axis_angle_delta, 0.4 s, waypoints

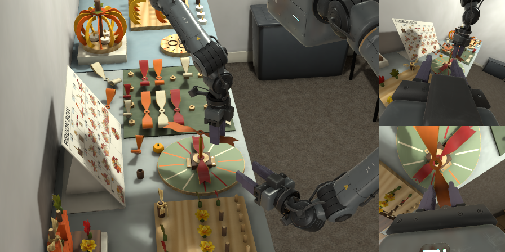R 293 8 134, 0 1 -100, -70 -72 0, 34. L 317 284 221, 33 -95 -1, -95 -33 -1, 49. Base. Camera 838 1339 1255, -26 -76 -60, -94 34 -2

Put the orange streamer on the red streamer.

right position: -0.1 0.0 -4.3; gripper: 2.4
left rotation: -0.34 0.18 -0.92 0.1
base: 0.0 0.0 0.0
